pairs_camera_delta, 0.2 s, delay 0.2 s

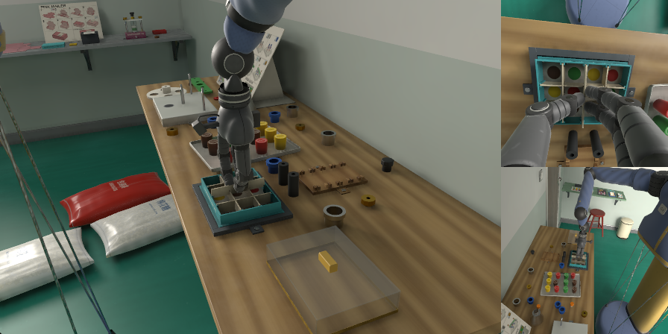R -27 30 849, 2 85 52, -33 -49 81, 0, tips 0 -11 176, 15 10 178, -15 10 177. Camera 460, -4 -89 -45

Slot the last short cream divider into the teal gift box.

position x=+0 y=+0 z=+0 grip=+2 thumb thumb_x=+0 thumb_y=-3 thumb_z=+0 index index_x=+0 index_y=+3 index_z=+0 middle middle_x=+0 middle_y=+3 middle_z=+1
